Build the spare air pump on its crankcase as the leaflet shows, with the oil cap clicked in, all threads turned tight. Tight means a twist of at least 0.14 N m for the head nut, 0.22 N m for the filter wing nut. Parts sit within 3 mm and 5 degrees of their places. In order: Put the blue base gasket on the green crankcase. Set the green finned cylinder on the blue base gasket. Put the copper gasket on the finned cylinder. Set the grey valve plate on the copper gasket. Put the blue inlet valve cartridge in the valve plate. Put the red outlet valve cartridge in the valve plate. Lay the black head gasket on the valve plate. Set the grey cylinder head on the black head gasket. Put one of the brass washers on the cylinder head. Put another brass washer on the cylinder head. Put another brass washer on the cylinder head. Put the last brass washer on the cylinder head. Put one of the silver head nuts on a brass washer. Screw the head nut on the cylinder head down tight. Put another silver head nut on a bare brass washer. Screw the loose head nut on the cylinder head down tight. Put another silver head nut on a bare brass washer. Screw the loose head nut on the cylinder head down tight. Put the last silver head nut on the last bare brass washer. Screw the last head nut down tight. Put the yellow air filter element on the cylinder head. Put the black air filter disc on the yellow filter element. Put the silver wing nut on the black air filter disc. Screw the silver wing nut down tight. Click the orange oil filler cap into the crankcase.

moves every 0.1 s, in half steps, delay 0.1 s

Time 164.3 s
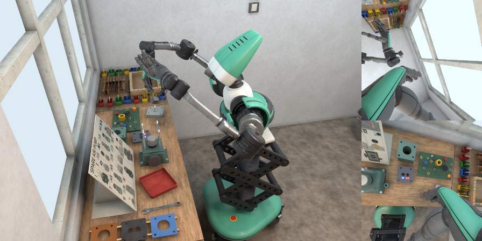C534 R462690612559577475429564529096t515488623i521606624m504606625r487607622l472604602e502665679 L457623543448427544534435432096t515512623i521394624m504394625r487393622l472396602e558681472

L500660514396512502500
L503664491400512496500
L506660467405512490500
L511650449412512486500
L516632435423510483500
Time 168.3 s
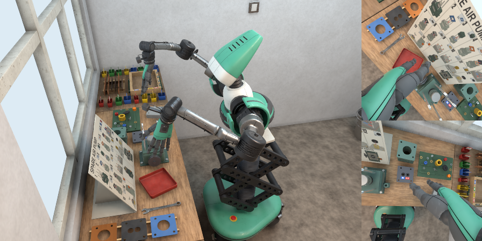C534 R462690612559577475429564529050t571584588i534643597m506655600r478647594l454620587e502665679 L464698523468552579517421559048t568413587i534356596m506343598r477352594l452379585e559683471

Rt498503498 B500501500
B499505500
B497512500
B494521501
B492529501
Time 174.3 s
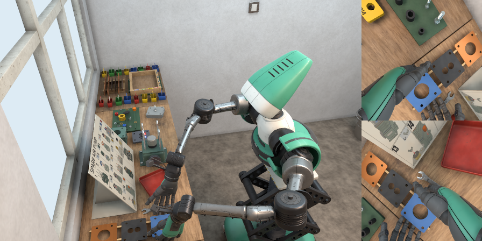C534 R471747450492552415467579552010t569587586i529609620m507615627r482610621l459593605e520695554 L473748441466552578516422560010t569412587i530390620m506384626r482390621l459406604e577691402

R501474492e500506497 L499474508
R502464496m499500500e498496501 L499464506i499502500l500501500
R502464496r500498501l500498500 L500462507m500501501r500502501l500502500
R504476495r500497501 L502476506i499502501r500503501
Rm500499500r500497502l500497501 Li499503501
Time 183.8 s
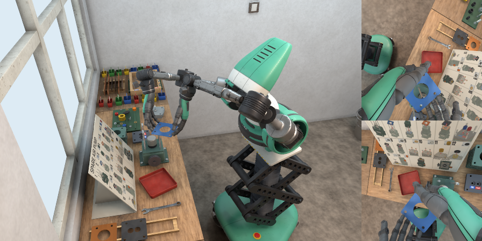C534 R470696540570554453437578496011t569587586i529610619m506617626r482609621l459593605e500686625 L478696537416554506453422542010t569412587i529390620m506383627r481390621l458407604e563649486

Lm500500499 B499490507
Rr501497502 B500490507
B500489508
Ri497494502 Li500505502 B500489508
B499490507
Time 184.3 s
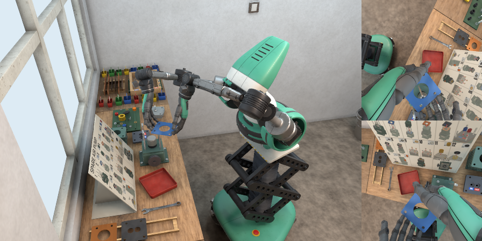C534 R469696542571554455437578494011t569587586i529610619m506617626r482610622l459593605e496686628 L478696539416554504452422541010t569412587i529390619m506383626r482390621l458407604e564649490

B499490507
Rr501497501 B499491507
Ri499494502 B500491506
Rr500497500l502493501 B500492505
B500493505
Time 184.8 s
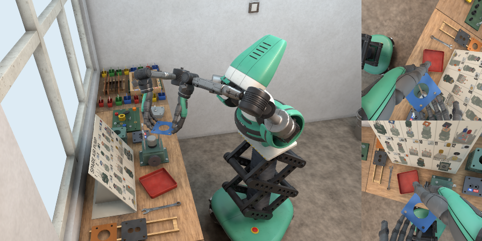C534 R468696543572554457437578492011t569587586i528609620m506617626r482610621l459593604e493686630 L477696541416554502451422540011t569412587i529390619m506383626r482390621l459407604e564649495

Rr500497500 B499495504
Li500506502 B499496503
Ri500495502l501494502 B500497502
B500498502
hold
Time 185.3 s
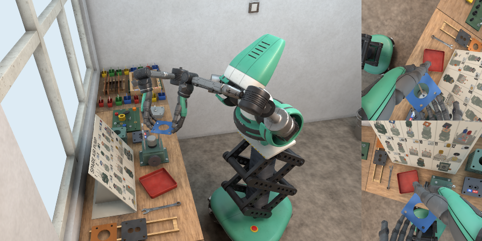C534 R468696544573554458437578492011t569587586i528609620m506617626r482609621l459593604e492686631 L477696541416554501451422539011t569412587i529390620m506383626r482390621l459407605e565649496

B500499500
B500498501
Rr500498501 Li500507502 B500497502
Rl501493503 B500495503
Ri501495502 B500494504
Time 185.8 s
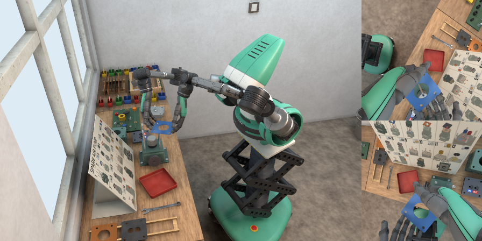C534 R468696544573554458438578491011t569587586i528610620m506617626r482610621l459594604e491686632 L476696542416554501450422539011t569412587i529390620m506383626r482390621l459407605e565649497

Rl500493503 B499493505
Ri501495501 B499493505
Rl500493502 B500492506
Rr500497502 B500491507
Rl500493501 B499490507
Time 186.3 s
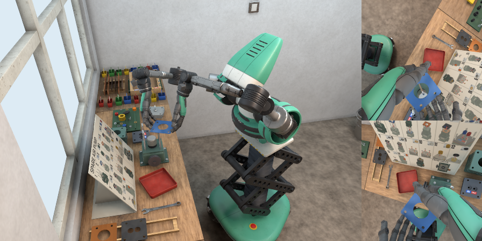C534 R467696545574554460438578490011t569587586i529609620m506617626r482610621l459594605e488686633 L476696543416554499450422538010t569412587i529391620m506383626r482390621l459407605e565649500

B499490507
Rl500493501 B500489507
B500489508
Ri501495501r500497500 B499489508
Ri502495501 B499490508
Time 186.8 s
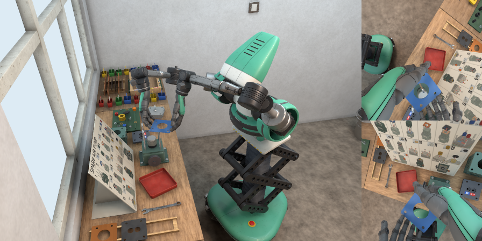C534 R466696547575554462438578488011t569587586i529609620m506617626r482610622l459593604e485686635 L475696545416554497449422536010t569412587i529390620m506383626r482390621l459407605e565649504

B499490507
B500490507
Ll500506501 B500491506
Ri500496502l500493501 B500492506
B499492505
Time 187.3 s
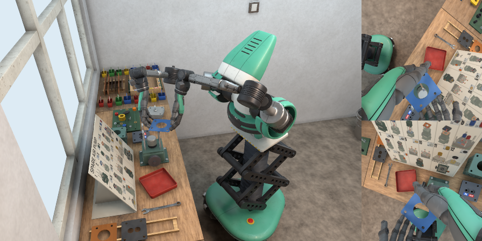C534 R465696548576554464438578487011t569587586i531609619m506617626r481609621l459593604e482686637 L474696546416554494448422535010t569412587i529391620m506383626r482391621l459407604e565649509

Rl500494502 Lr500502500 B499493505
Ri499495502r501498500 B500494504
Ri499495502 Li500506502 B500495503
Ri499495502r501498501 B500497503
B500498502
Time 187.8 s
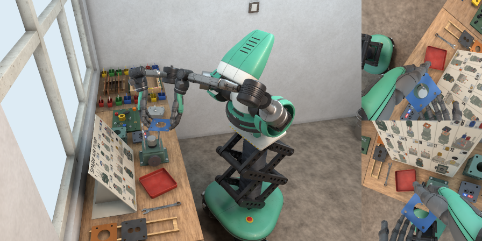C534 R464696549576554465439578486011t569587586i530610620m506617626r481609620l458593604e480686638 L473696547416554493447422534010t569412587i529391620m506383626r482391621l459407604e565649511

hold
Ri499494502 Li500505502
Ll499506502 B500500501
Ri498494502m500499501r502497501 B500499501
Ll499506502 B500497501
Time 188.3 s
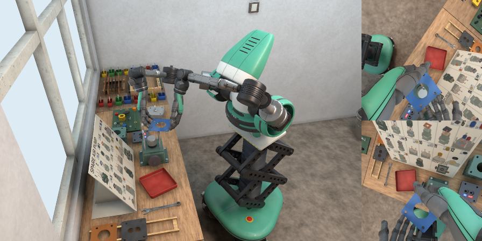C534 R464696549577554465439578486011t569587586i530610620m505617626r481610621l458593604e479686638 L473696547416554493447422534010t569412587i529391620m506383626r482391621l459407604e565649511

Rm500499500 Lr500502501 B499497502
Ri498494501l501493502 B499496503
B500496503
Lr501502501 B500495503
B500495504
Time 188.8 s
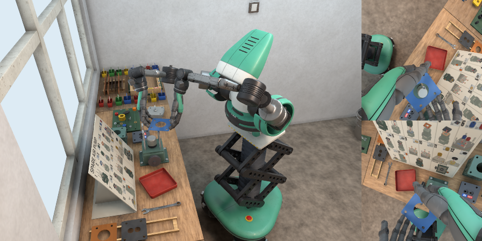C534 R464696549577554466439578485011t569587586i529610619m505617626r482610621l458593605e478686638 L473696548416554492447422534010t569412587i529391620m506383626r481390621l458406604e565649512

Rl502494502 Li500505501 B500494504
Lr501502501 B500494504
Ri498494502 Ll500507502 B499493505
B499493506
Rl502494501 Lr501503501 B499492506
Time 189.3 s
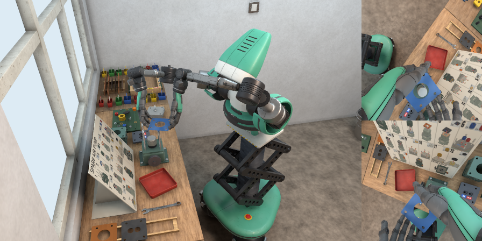C534 R463696550577554467439578484011t569587586i530610619m505617626r482610621l458593605e476686639 L472696549416554491446422533010t569412587i529391620m506383626r482390621l458406604e565649515

Rr500498501 B500492506
Rl502494501 B500491506
Rl502494502 Ll500507502 B500491506
Ri498494503 B499490507
B499490507
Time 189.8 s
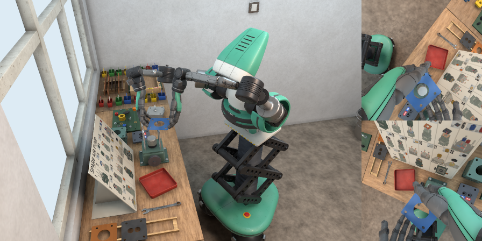C534 R462696551578554469439578483011t569587586i529610619m505617626r482610621l458594604e473686641 L471696550417554489445422531010t569412587i529391620m506383626r482390621l458407605e565649519

Rr500497501 B499490507
Rl502493502 B500490507
Rm500500501 B500489508
B500489508
Ri498494501 Li501505502 B499489508
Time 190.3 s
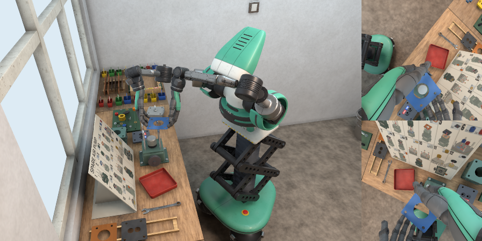C534 R461696552579554471440578481011t569587586i529610620m505617627r482610621l459594604e470686642 L470696552417554487445422530010t569412587i529390620m506383626r482390621l458407605e565649522

Rm500499500 B499489508
B499489508
B499489508
Rr500497500 B499489508
Li500505501l500506501 B500489508
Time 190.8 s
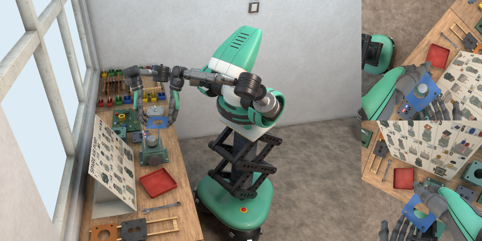C534 R460696554580554474441578479011t569587586i529610619m505617627r482610621l458593604e465686644 L469696553417554484444422528010t569412587i529391620m506383626r482390621l459407605e564649528

Lr500502501 B500489507
Ri499494502r500497501l503493503 B500489507
B499489508
B499489508
B499490507
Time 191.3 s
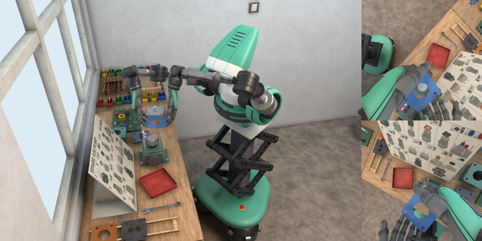C534 R458696555581554476441578477011t569587586i530609620m505617627r482609621l459593605e461686646 L467696555418554481443422527010t569412587i529391619m506383626r482390621l459407604e563649532

Ri498494502 Lr500503500 B500490507
Rl502494501 B500490507
B499491507
B499492506
Lr501502501 B500492506
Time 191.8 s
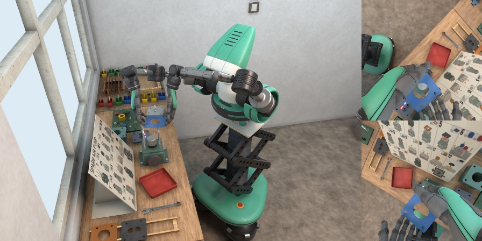C534 R457696556581554478442578476011t569587586i530609620m505617627r482609621l459593604e458686647 L466696556418554480442422525010t569412587i529391619m506383626r481391621l459407604e563649535

B500492506
Rr500498502 Ll500506502 B499492505
B499493505
Lr500502501 B500493505
B500494504
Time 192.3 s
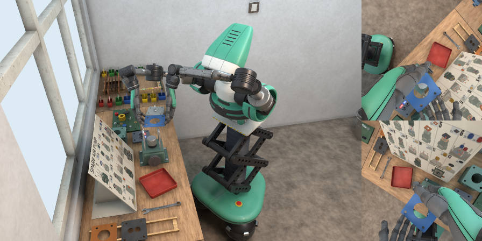C534 R456696557582554479442578475011t569587586i529609620m505617627r482610622l459593604e456686647 L465696557419554478442422524010t569412587i529390619m506383626r482391621l459407604e562649538

Li500505502 B500494503
Rr501497500 B500495503
B500496503
B499497503
Ri497494502 B499497502
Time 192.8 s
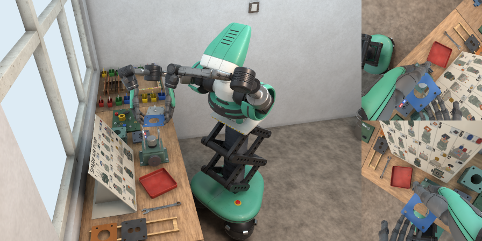C534 R456696558582554480443578474011t569587586i530609620m505617627r482609621l459593604e453686648 L464696558419554477441422523011t569412587i529390620m506383626r481390621l459407604e562649540

Ll500507502 B500498502
B500498501
hold
Rl501494502 Lr501502500
Rr500498501 B500500501
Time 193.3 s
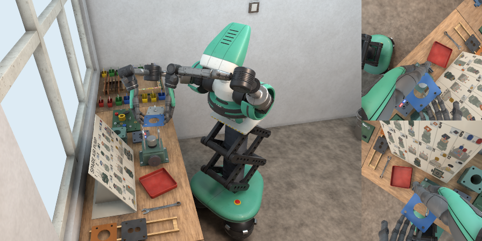C534 R455696558582554481443578474011t569587586i529609620m505617627r482609621l459593604e453686648 L464696558419554477441422523011t569412587i529390620m506383626r482390621l459407605e562649541

Ri499494502 B500498502
B500497503
Ri499494502 B500495503
Li500506502 B500494503
Lr500502501 B500493504
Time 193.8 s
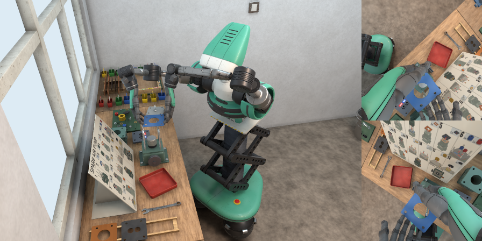C534 R455696558582554482443578473011t569587586i528610620m505617627r482610621l459594604e451686649 L464696559419554476441422522011t569412587i529390620m506383626r482390621l459407605e561649542

B500493506
Ri500494502l501493502 B499492507
Rr500497500 B499491507
Lr501502501l501507502 B499490506
Li500506501 B500490507
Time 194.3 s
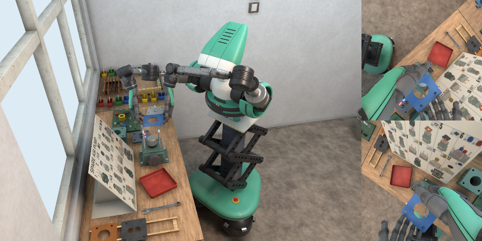C534 R454696559582554483443578472011t569587586i529609620m505617627r481609621l459593605e448686649 L463696560420554474441422521010t569412587i529390620m506383626r482390621l459407605e561649546

B500489507
Ll501506502 B499489508
B499489508
Ri500495501r501498501 Lr500502501 B499490508
Li499506502 B500490507
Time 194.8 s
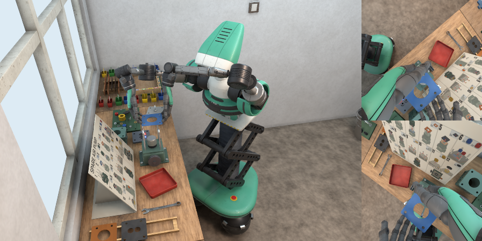C534 R453696560583554486444578470011t569587586i529609620m505617627r481609621l459593605e445686650 L462696561421554472440422519010t569412587i530390619m506383626r482390621l459407605e560649549

B500491506
Ri501495502r501498501 Ll501506501 B500491506
B499492506
B499493505
Rr500497501 Li499506503 B500494504
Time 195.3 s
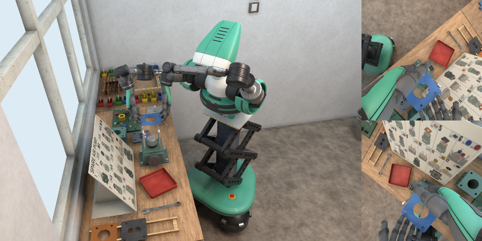C534 R451696561583554488445578469011t569587586i529609620m505617627r482610621l459593605e441686651 L460696562421554470440422518010t569412587i530390619m506383626r482390621l459407604e559649553

Ll500506502 B500495504
Lr500503500 B500496503
Rl500493501 B500497502
hold
Rl499493501 B499496503
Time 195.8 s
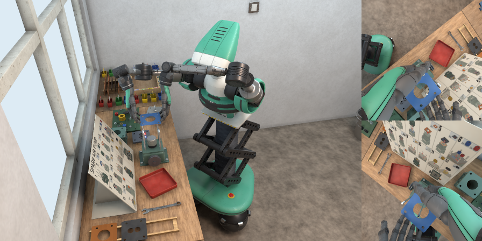C534 R451696562583554489445578469011t569587586i529609620m505617627r482609621l459593604e440686651 L460696563422554469439422518011t569412587i529390620m506383626r481391621l459407605e558649554

Ri500495501r500498501 Li499506501 B499488508
B499481514
B499482513
Rr500498501l500494502 Lr501502501
hold
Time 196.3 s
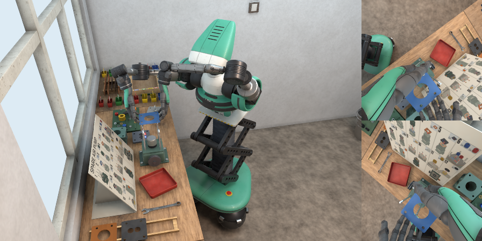C534 R448696564584554491447578467011t569587586i529609619m505617627r482609621l458593604e435686652 L457696565423554466439423516010t569412587i529390619m506383626r481391621l458407605e557649559

hold
Ll501506501
Li500506502
hold
Rr501498501 Ll501506502
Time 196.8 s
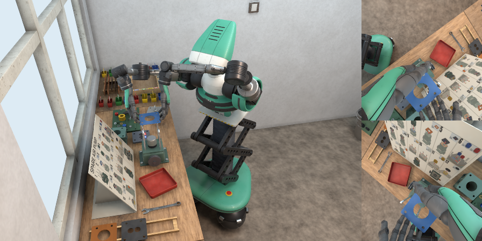C534 R449696563584554491446578467011t569587586i529610619m505617627r481610621l458593604e435686652 L458696564423554467439422516010t569412587i529391620m506383626r482391621l459407604e557649559

Rl500494502
hold
hold
Rr501497500 Ll501506502
Lr500502501
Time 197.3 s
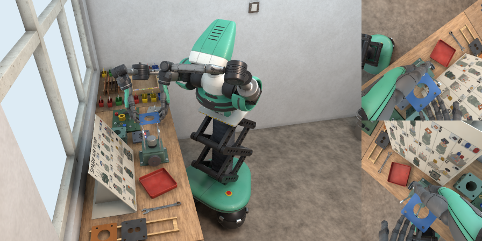C534 R449696563584554491446578467011t569587586i529610619m505617627r482610621l458593605e435686652 L458696564423554467439422516010t569412587i529391620m506383626r482391621l459407604e557649559

Ri501495502
Li499506502
R514498493 L495498489
R516502477500498497500i500495502 L497502475
R518504463 L500504461
R521504456500498497500 L500506454500498507500
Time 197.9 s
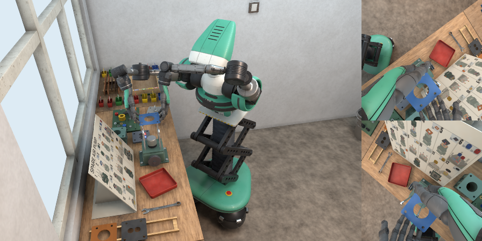C534 R450696560583555492446577466011t569587586i530610620m505617627r482609621l459593605e437686648 L459697561423554466439422516010t569412587i529391620m506383626r482390621l459407605e558649557

R521508464500498497500 L500508461
R518514480 L497512478
R514516493 L494514492
R512514499 L493514497497498507500
R511514502 L492512499
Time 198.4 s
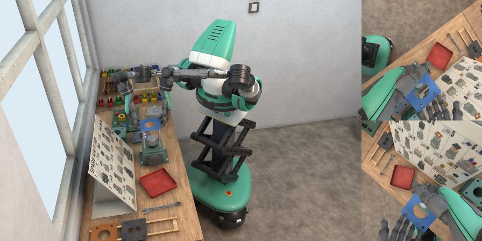C534 R451700553583555492446577466011t569587586i530610620m505617627r482609621l458593605e438687644 L460700555422553466440422515010t569412587i529390620m506383626r482390621l459407605e560651554

R513512501i499495502 L493510497499498506500l500505502
R513508501r500498501 L493508497i499506502
R513504501 Lr501502501
Ri499494501
Ll501506501
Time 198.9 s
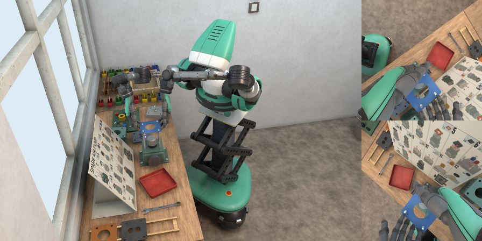C534 R451702553583555492446577466011t569587586i530610620m505617627r481610621l458593605e438688644 L460703555422553466440421515011t569412587i529390620m506383626r481390621l458407605e560652554

Rr501498501
R513508498l501494501 L493506497
R513526498 L493526497
R513544501r501498501 L492544499
R511552502 L492550499
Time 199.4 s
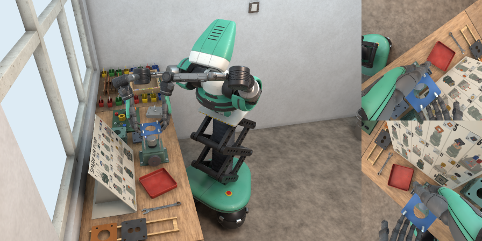C534 R451708553583555492446577466011t569587586i530610619m505617627r482610621l458593604e437691645 L460708555422553466440421515010t569412587i529391620m506383626r482390621l459407604e559653553

R513554501 L492552499r501503500
R513554501e494522512 L493552497e489510498
R513554501 L493552497e487508499
R513554501l501495502 L492552499i499505501
R513550501 L494548499r500502501
